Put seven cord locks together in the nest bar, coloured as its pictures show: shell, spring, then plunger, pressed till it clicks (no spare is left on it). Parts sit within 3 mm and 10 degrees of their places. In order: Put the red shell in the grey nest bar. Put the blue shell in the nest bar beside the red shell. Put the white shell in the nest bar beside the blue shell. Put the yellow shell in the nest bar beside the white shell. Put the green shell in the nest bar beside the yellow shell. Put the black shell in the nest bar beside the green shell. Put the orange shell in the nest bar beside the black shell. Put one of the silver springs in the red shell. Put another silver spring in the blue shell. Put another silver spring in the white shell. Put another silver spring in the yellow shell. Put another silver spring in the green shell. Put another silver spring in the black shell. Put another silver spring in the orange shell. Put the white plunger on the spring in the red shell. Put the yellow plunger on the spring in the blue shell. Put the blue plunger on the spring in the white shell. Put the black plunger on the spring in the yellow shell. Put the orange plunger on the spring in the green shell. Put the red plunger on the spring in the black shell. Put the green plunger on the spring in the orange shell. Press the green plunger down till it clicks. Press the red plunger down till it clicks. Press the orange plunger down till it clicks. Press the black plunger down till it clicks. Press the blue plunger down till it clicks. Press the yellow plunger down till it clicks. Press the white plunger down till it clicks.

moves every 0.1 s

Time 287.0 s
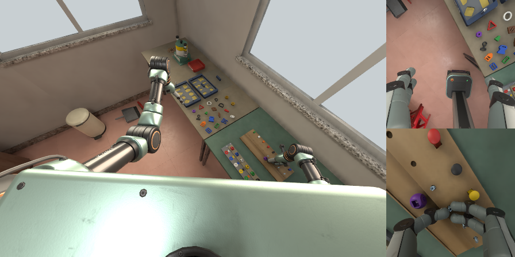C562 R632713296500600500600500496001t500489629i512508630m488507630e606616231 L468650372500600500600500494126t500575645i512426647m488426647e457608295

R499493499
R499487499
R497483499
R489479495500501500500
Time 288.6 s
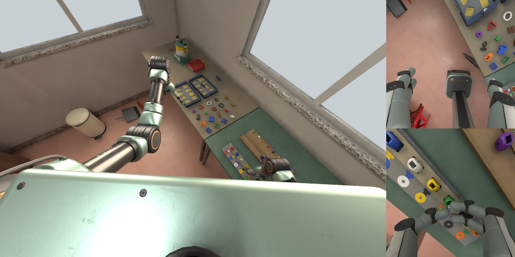C562 R593704278500600500599500489000t500490630i512507631m488506630e593617204 L468650372500600500600500494126t500575645i512426647m488426647e458608295

hold
R499499499500500500500
hold
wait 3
R500502499
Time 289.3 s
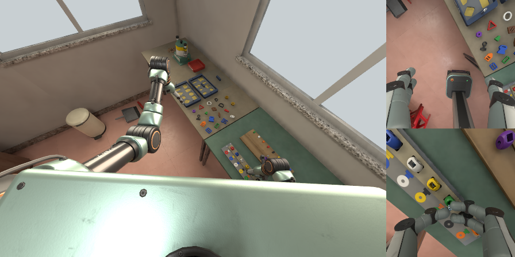C562 R593705278500600500599500489000t500490630i512507631m488506630e593617204 L468650372500600500600500494126t500575645i512426647m488426647e458608295

R500504499
R499505500
R499504500
R499503499
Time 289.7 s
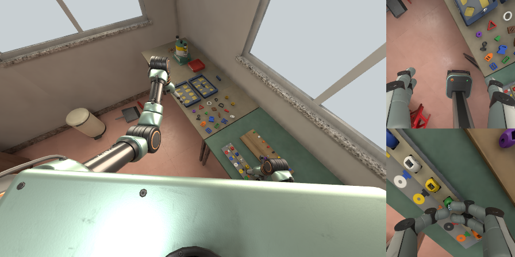C562 R593707278500600500599500489000t500490630i512507631m488506630e592618205 L468650372500600500600500494126t500575645i512426647m488426647e458608295

R500502499
hold
hold
hold
Ri500499500
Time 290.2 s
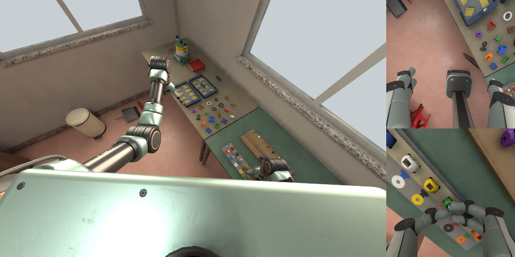C562 R593708278500600500599500489000t500490630i512507631m488506630e591618205 L468650372500600500600500494126t500575645i512426647m488426647e458608295

Ri500499500
Rt500498500i500502500m500502500
Rt500497500i500503500m500503500
Rt500495500i500505500m500505500
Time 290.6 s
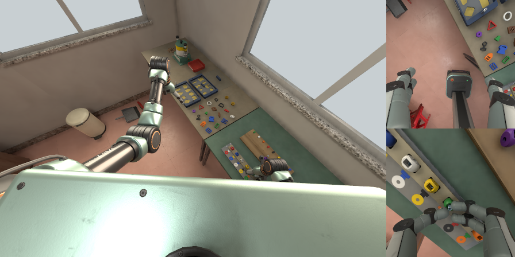C562 R593707278500600500599500489004t500488630i512509631m488508630e591618205 L468650372500600500600500494126t500575645i512426647m488426647e458608295

Ri500506500m500506500
Ri500504500
hold
hold
hold
Ri500500499
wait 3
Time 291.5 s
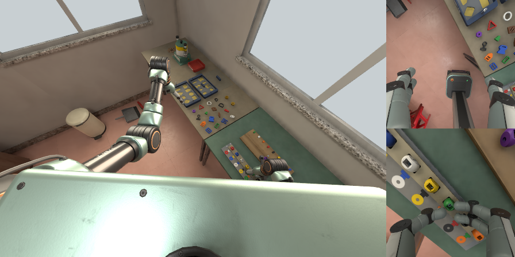C562 R593707278500600500599500489012t500484630i512514630m488514630e591618205 L468650372500600500600500494126t500575645i512426647m488426647e458608295

R501496500
R504491500
R514490502
R530493505
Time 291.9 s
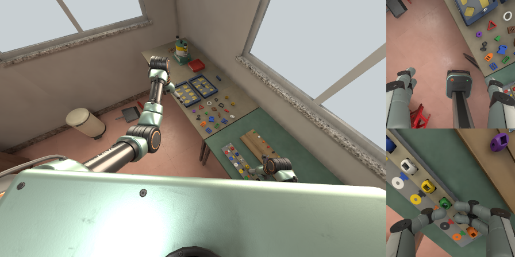C562 R596705279500600500599500489012t500484630i512514630m488514630e595617205 L468650372500600500600500494126t500575645i512426647m488426647e458608295

R544496509
R551498511
R554499511
R555499511
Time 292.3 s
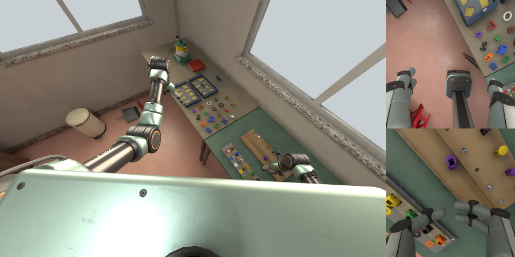C562 R619704283500600500599500489012t500484630i512514630m488514630e609610212 L468650372500600500600500494126t500575645i512426647m488426647e457608295

R552500510
R546502509
R534505506
R518510503
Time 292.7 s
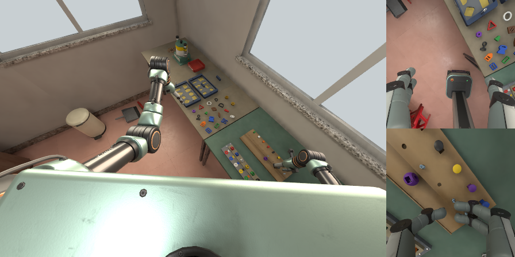C562 R636706287500600500599500489012t500484630i512514630m488514630e614608221 L468650372500600500600500494126t500575645i512426647m488426647e457608295

R506511500
R501507499
R500502499
R499500499
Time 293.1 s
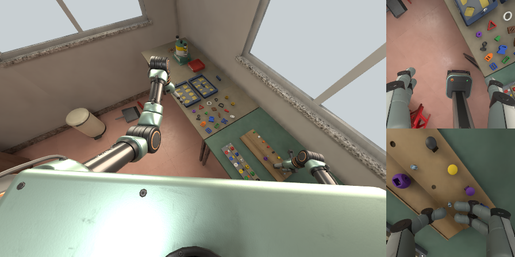C562 R637709287500600500599500489012t500484630i512514630m488514630e613610223 L468650372500600500600500494126t500575645i512426647m488426647e457608295

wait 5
R499499499
hold
hold
R499503499
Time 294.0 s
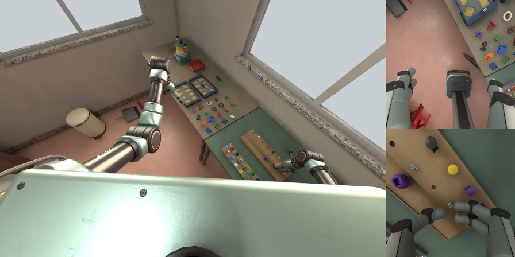C562 R637710287500600500599500489012t500484630i512514630m488514630e612610223 L468650372500600500600500494126t500575645i512426647m488426647e457608295

R499507499
R499507499
R499504499
hold
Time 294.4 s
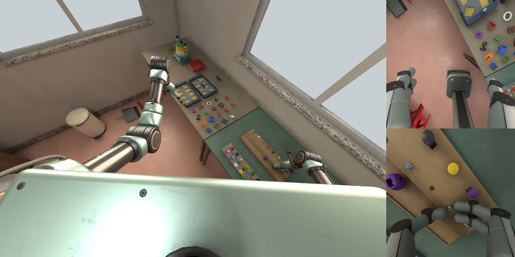C562 R637712287500600500599500489012t500485629i512514630m488514630e611612224 L468650372500600500600500494126t500575645i512426647m488426647e457608295

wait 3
Rm500501500
hold
hold
Rt500505500i500495500m500496500
hold
Rm500495500
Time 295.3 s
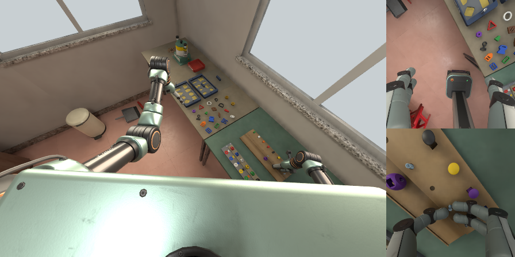C562 R637712287500600500599500489004t500489629i512510630m488511630e611612224 L468650372500600500600500494126t500575645i512426647m488426647e457608295

Rt500504500i500495500m500495500
Ri500496500m500496500
Rt500498500i500500501m500496500
Rt500499500i500499500m500501500
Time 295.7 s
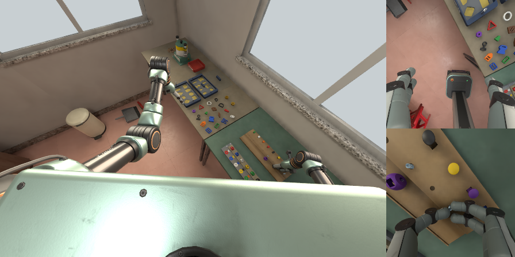C562 R637712287500600500599500489001t500490629i512508631m488506630e611612224 L468650372500600500600500494126t500575645i512426647m488426647e458608295

Rm500501500
Rt500501500m500501500
hold
R499498499
R499496499
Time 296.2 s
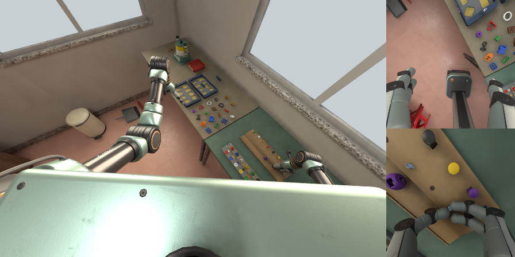C562 R637712287500600500599500489001t500490629i512508631m488508630e611612224 L468650372500600500600500494126t500575645i512426647m488426647e457608295

R500491500
R500484500
R494480496
R484479490
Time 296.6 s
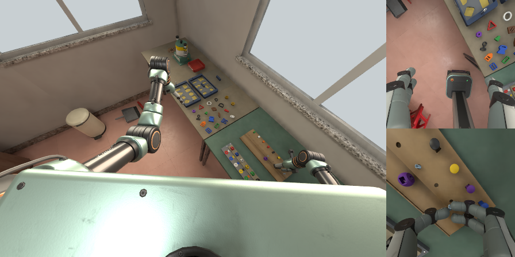C562 R636706286500600500599500489001t500490629i512508631m488508630e614609221 L468650372500600500600500494126t500575645i512426647m488426647e457608295

R471483484
R459490478
R451497474
R448499474
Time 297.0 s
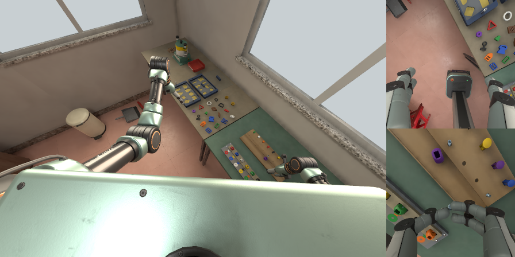C562 R619703278500600500599500489001t500490629i512508631m488508630e614605210 L468650372500600500600500494126t500575645i512426647m488426647e457608295

R452499475
R458500478
R466501482
R475502487
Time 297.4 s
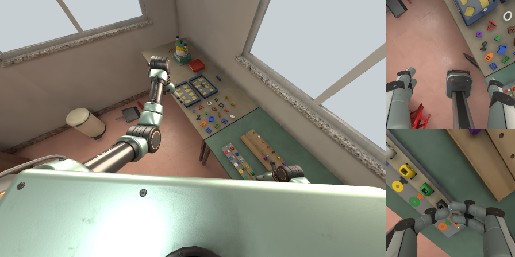C562 R604703270500600500599500489001t500490629i512508631m488508630e606607200 L468650372500600500600500494126t500575645i512426647m488426647e458608295

R484502491
R492502495
R496502498
hold
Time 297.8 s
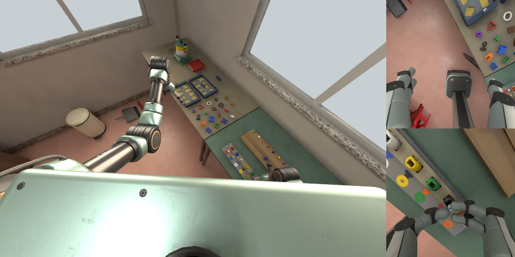C562 R599705268500600500599500489001t500490629i512508631m488508630e602608198 L468650372500600500600500494126t500575645i512426647m488426647e458608295

hold
Ri500499499
hold
hold
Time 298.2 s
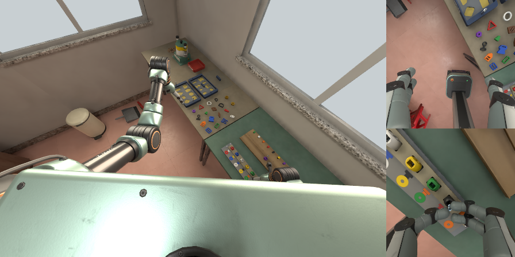C562 R599705268500600500599500489001t500490629i512508630m488508630e602609198 L468650372500600500600500494126t500575645i512426647m488426647e458608295

hold
hold
R499501499
R499503500
R499505500
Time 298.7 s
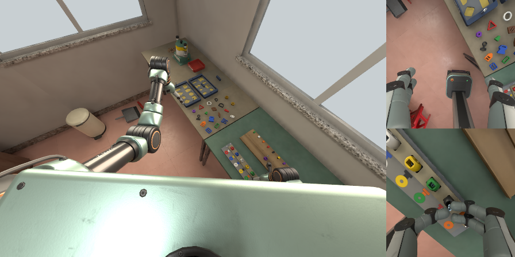C562 R599705268500600500599500489001t500490629i512508630m488508630e601609198 L468650372500600500600500494126t500575645i512426647m488426647e457608295

R499505499
R499504498
R499502499
hold
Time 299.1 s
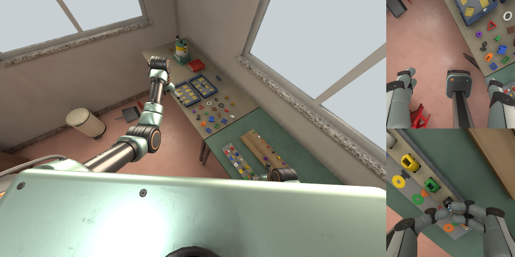C562 R599707268500600500599500489001t500490629i512508630m488508630e600610198 L468650372500600500600500494126t500575645i512426647m488426647e458608295

hold
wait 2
Ri500499500
Rt500498500i500502500m500502500
Rt500497500i500503500m500503500
